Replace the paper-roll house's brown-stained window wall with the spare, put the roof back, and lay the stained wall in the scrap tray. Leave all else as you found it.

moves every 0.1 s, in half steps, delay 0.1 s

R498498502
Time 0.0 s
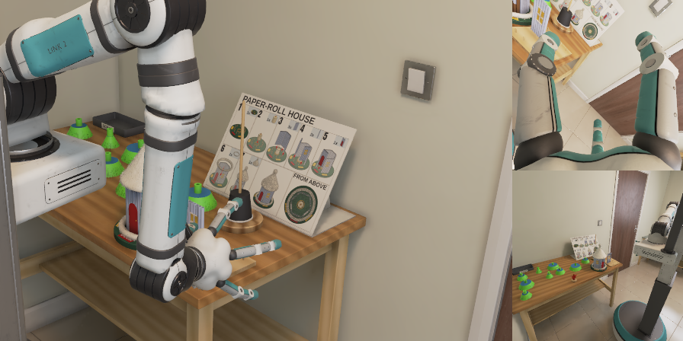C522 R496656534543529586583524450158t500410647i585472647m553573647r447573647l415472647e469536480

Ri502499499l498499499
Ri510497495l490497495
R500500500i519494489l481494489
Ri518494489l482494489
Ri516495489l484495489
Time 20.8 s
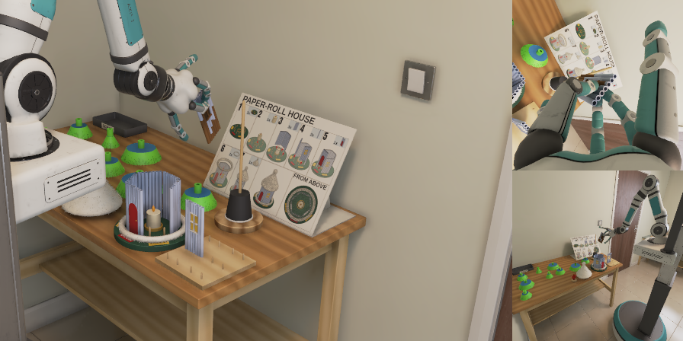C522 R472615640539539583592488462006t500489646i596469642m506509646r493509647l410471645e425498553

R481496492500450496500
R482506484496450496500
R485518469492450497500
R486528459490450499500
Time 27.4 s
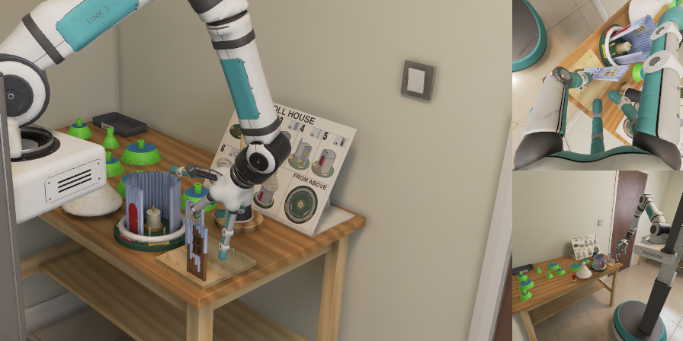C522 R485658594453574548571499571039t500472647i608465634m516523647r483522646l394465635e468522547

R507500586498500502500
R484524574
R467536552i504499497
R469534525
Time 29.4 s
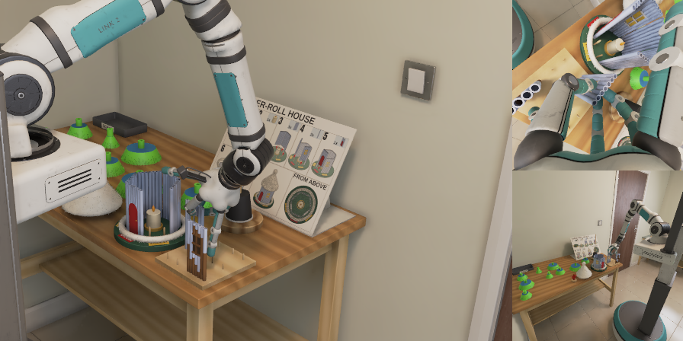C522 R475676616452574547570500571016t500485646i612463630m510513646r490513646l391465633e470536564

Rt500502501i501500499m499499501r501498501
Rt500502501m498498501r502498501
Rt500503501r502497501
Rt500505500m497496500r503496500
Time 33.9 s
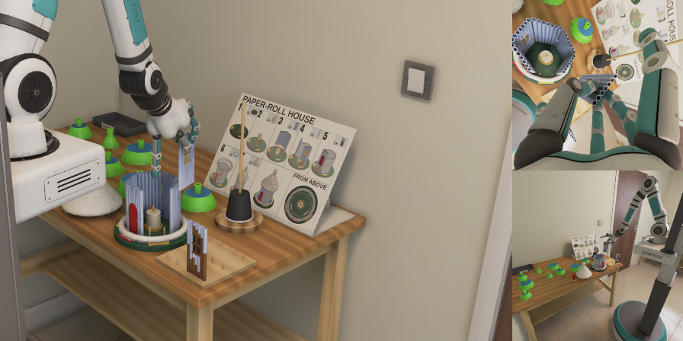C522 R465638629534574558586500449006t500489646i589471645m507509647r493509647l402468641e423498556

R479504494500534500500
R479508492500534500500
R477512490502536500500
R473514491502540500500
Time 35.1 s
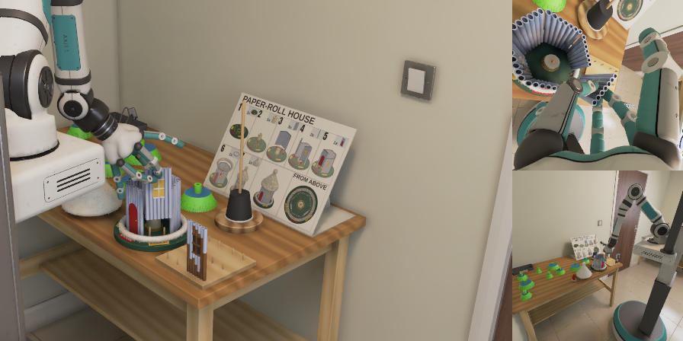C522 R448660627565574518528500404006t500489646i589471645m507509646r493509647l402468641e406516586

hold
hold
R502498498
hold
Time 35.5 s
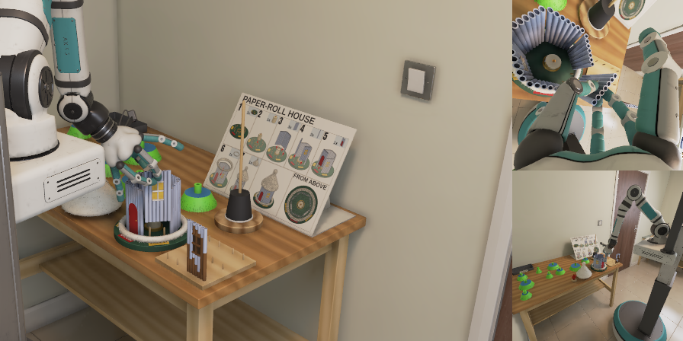C522 R448660627564574519528500404006t500489646i589471645m507509646r493509647l402468641e406516586

hold
R504498496
hold
hold
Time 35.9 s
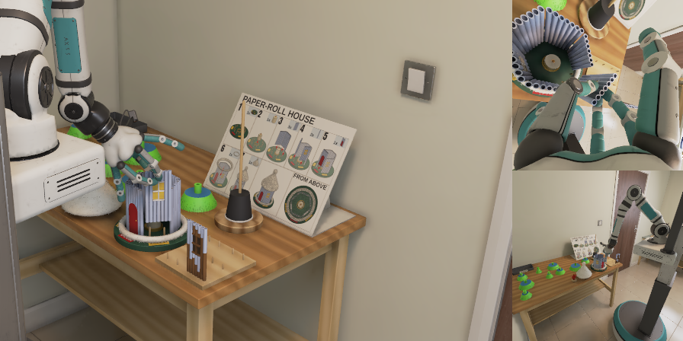C522 R448660627564574519528500404006t500489646i589471645m507509646r493509647l402468641e407516586

hold
R499500506502500500500
R496500515
R494500517502500500500
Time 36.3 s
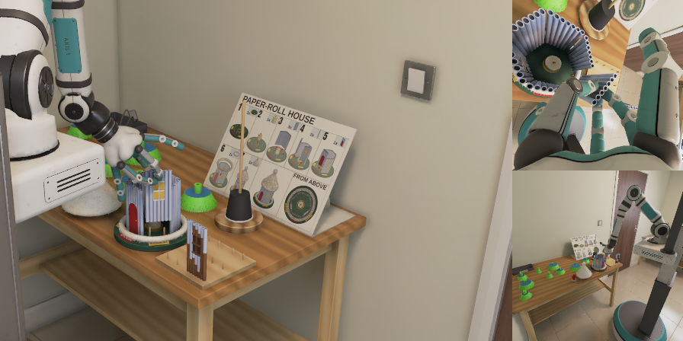C522 R448661628564574519528500404006t500489646i589471645m507509646r493509647l402468641e406517586

R495502513502498500500
R497504508r504492495
R498506504
R498508500502500500500
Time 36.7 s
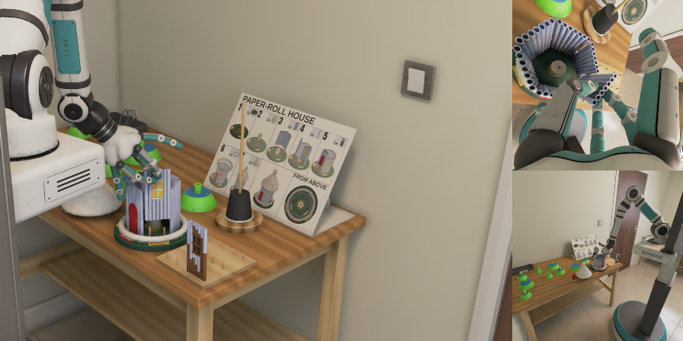C522 R447662631564574520529501404006t500489646i589471645m507509646r493509647l402468641e406518588

R500512498
R500514498
R502514498
R502516498
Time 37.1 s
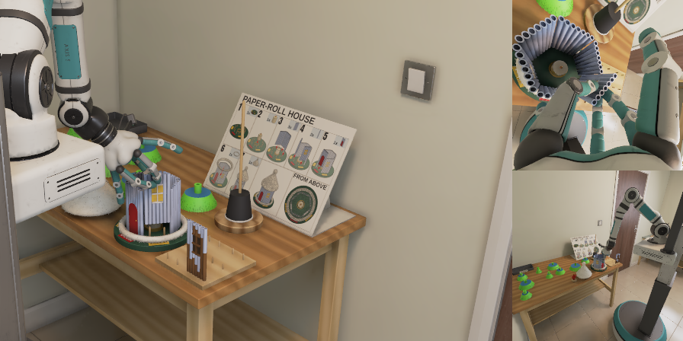C522 R447666631565574521529502404006t500489646i589471645m507509646r493509647l402468641e406521590

R500518498
R500522496
R500524496
R502526498
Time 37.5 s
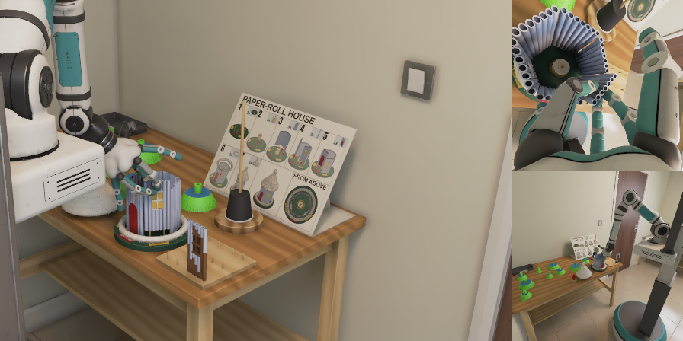C522 R447670631564574520529502404006t500489646i589471645m507509646r493509647l402468641e406525594

R502524498
R500518496
R500510498
hold
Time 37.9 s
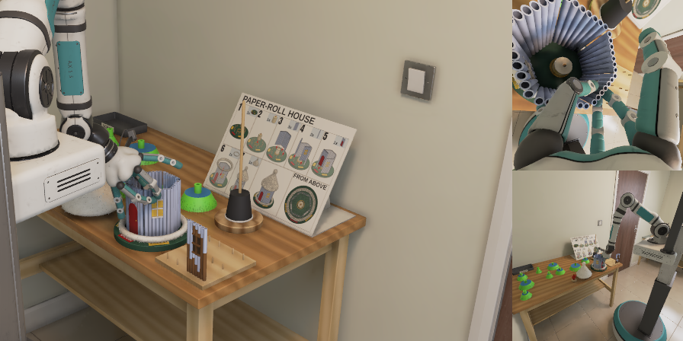C522 R447675631565574521529502404006t500489646i589471645m507509646r493509647l402468641e406529596

hold
Rt500507496m497494497r503494497l499500499
Rt500503499m499498499r501498499
Rt500499500m500501500r500501500l499500500
hold
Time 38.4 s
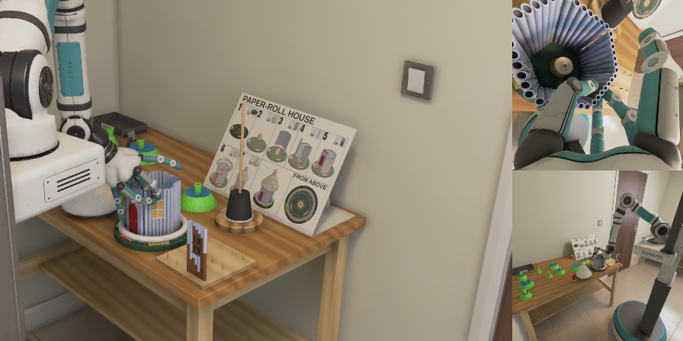C522 R447675631564574521529502404007t500488647i589471645m507509647r493509647l404469643e406529596

Rm501501500r499501500
Rt500499500
Rt500497500m502502500r498502500l500499500
Rt500493499i508498496m504506499r495506499l495498497
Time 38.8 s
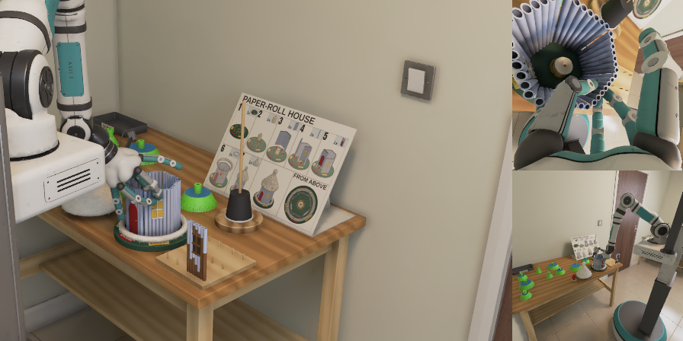C522 R447675631564574521529502404012t500485647i589471645m508511647r492511647l402468641e406529597

Ri515495491l491497493
Rt500496500i516495490m503504500r497504500l493498495
Ri515495490l490497491
Ri510497493
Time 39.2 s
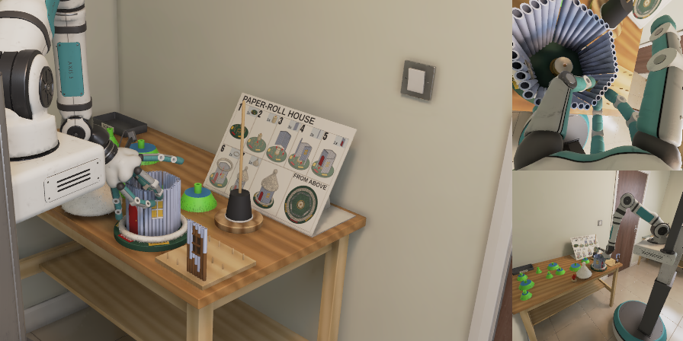C522 R447675631564574521529502404023t500480646i605466635m512516646r488516646l395466636e406529597

Ri507498494l493498493
Rl495499496
Ri502499498l497499498
Ri504499496
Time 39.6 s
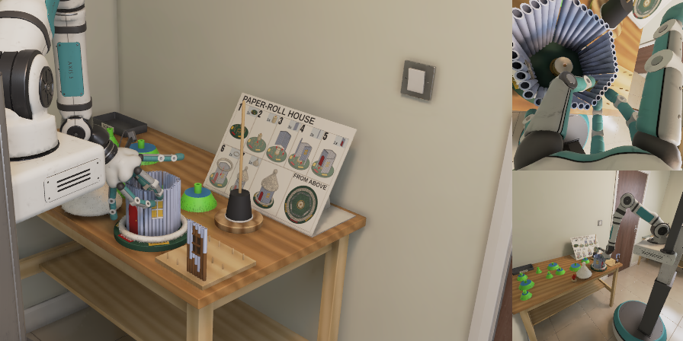C522 R447675631564574521529502404024t500480647i609465633m512516646r488516647l387463629e406529597

Ri504499496
R500496496t500498500i503499497m501502500r499502500
R491482493t500495500i502499498m503504500r497504500
R479466490500498500500t500492500m505507500r495507500
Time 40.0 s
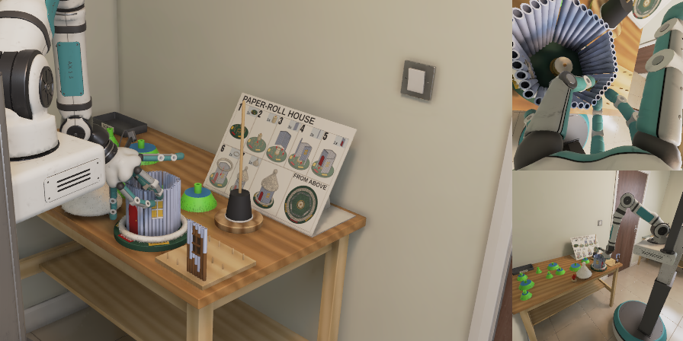C522 R445672631564574521529502404029t500477647i611464631m513518646r487518647l387463629e405528596

R461448488498492502500t500490500i503499497m506509500r494509500
R444436488494482503500t500489500m507510500r493510500
R428438504492470501500t500488500m507510500r493510500
R420450523494462501500t500488500m507510500r493510500
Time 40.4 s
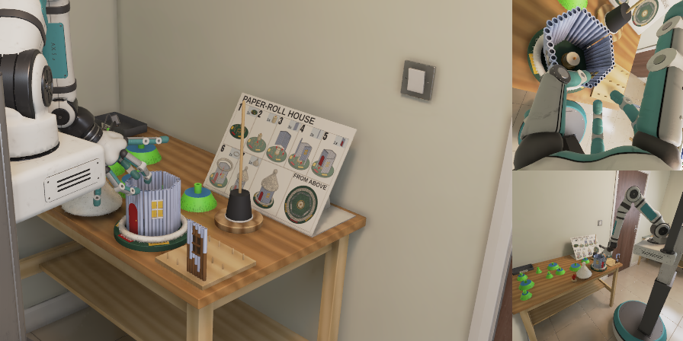C522 R434661630560575527542499409052t500465647i611464631m520527646r480528646l387463629e398516586

R418466545496462502500t500489500m507509500r493509500
R420482565496462502500
R422494577498464502500
R424502579502470502500
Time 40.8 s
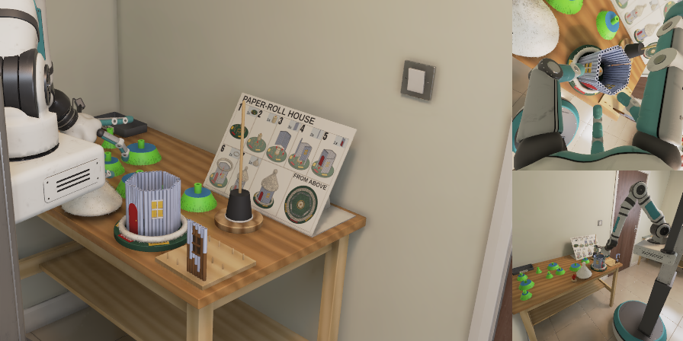C522 R415657644550577541566497425073t500455647i612464630m526536646r474536647l387463629e392514582

R426506580504472502500
R430508580504474502500
R436508575504478500500
R443508566504482500500
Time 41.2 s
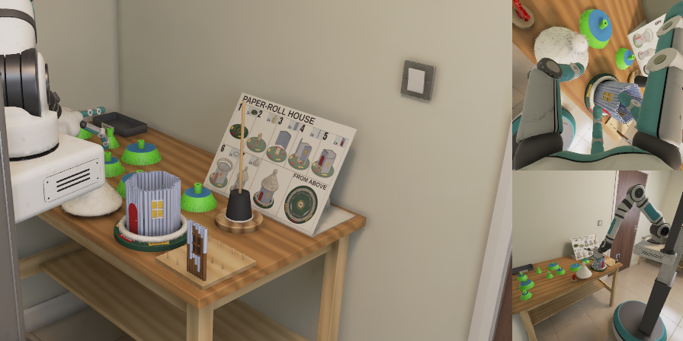C522 R399659663541575551579498439074t500454647i612464630m527536646r473536647l387463629e386520587

R459506547504488502500
R475502529504492502500
R487500513
hold
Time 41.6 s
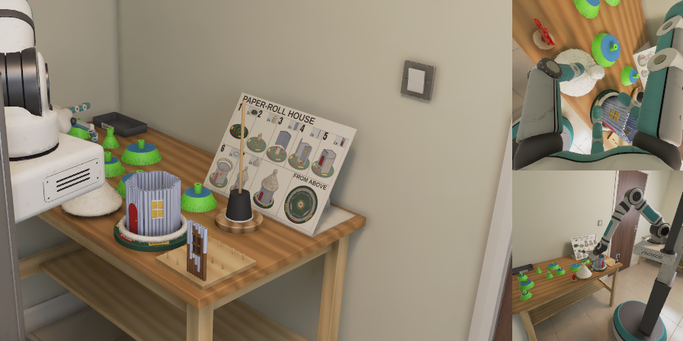C522 R392660671537574555583500444074t500454647i612464630m527536646r473536647l387463629e383524589

hold
hold
R511512507t500504500i501500499m498498500r502497500
R518528518t500507500m496495500r504495500
R523542528t500510500m494492500r506492500
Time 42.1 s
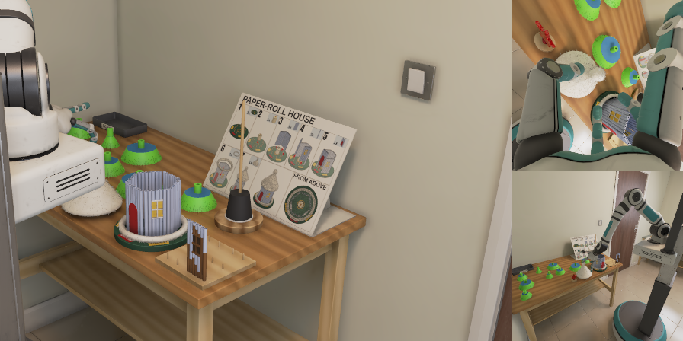C522 R393662672537575555583500444072t500456647i611464631m526536646r474535647l387463629e384527592

R525546531500498502500t500511500i502499498m493491500r507491500
R523540528m493491500r507491500
R516528518t500504499i502499498m498498499r502498499
R509514507t500501500m500499500r500499500
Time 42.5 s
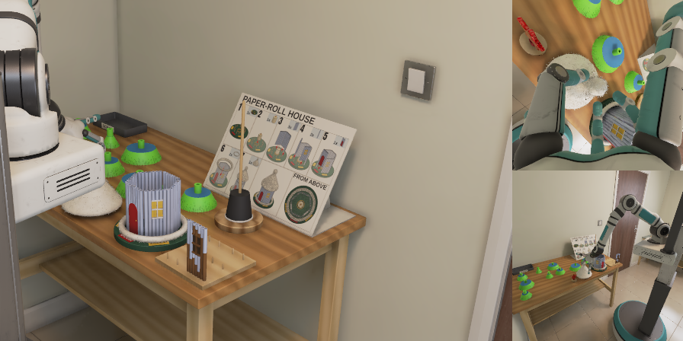C522 R398673679536575555583500445047t500468647i612464630m518526646r482525647l387463629e386535598

Rt500503500m499499500r501498500
Rt500501500m500499500r501499500
Rt500505498i499500501m497496499r503496499l502501501
Rt500501500i501500499m499499500r501499500l500500499
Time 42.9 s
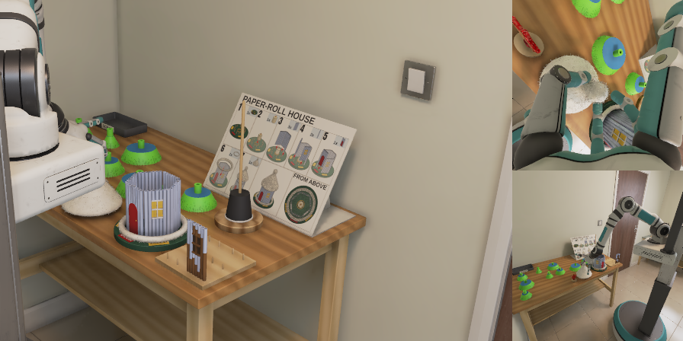C522 R399673680536575556583501445044t500470646i612464630m518525646r482525646l388464630e387536599

Rt500501500l499500499
Rt500503499i499500500m499498499r502498499l501500501
R500496498t500499500i502499498m501501500r500501500l499500499
Rt500502499i501499498m499498499r501498499l501500501
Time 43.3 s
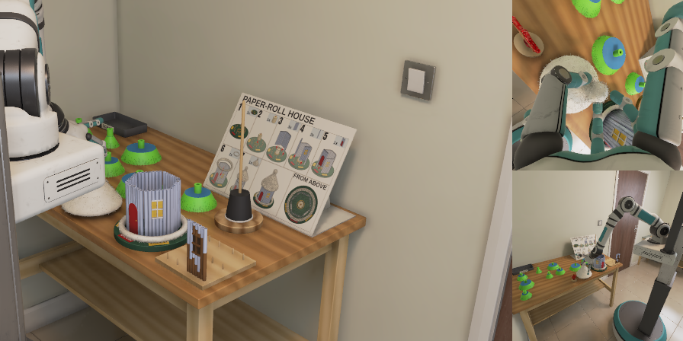C522 R399673680536575555583501445040t500473645i609464633m517523645r484523646l389464630e387536599

Rt500504499i500500499m498497499r502496499l504501504
Rt500507497i496502504m496495498r504494498l506502505
Rt500506498i494502505l506502505
Rt500498502i506498495m501501502r500501502l496499497
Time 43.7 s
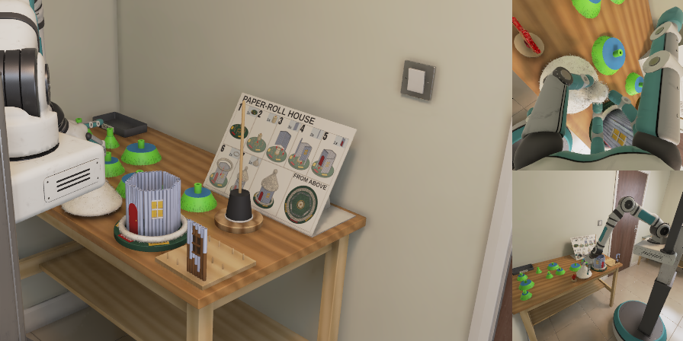C522 R399673680536575556583501445031t500478644i606466636m514520644r486519645l394465635e387536598

Rt500494503m500500502r498503502
hold
Rm498497501
Rm498497500r499501500
